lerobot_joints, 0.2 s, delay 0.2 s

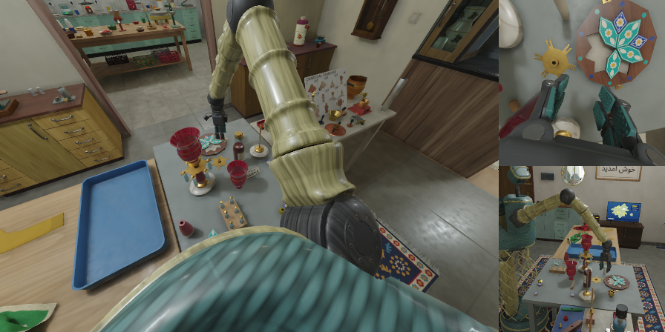R joints 124 27 -6 84 -15 -37 -55, 788 -549 163, 2 1 -100, 65 -76 1, 55. Torso joints 831. Base. Head -48 49. Camera 103 -59 816, 44 -48 -76, -74 -67 0
{"j1.pos": 124.5, "j2.pos": 27.4, "j3.pos": -6.0, "j4.pos": 83.5, "j5.pos": -15.2, "j6.pos": -37.3, "j7.pos": -54.5, "grip.pos": 49, "t1.pos": 831.0, "forward.pos": 0.0, "left.pos": 0.0, "turn_left.pos": 0.0, "pan.pos": -47.6, "tilt.pos": 49.4}

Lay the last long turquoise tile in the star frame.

{"j1.pos": 135.3, "j2.pos": 22.5, "j3.pos": -12.3, "j4.pos": 98.9, "j5.pos": -11.7, "j6.pos": -32.8, "j7.pos": -43.5, "grip.pos": 49, "t1.pos": 831.0, "forward.pos": -0.1, "left.pos": 0.0, "turn_left.pos": 0.0, "pan.pos": -47.6, "tilt.pos": 49.4}
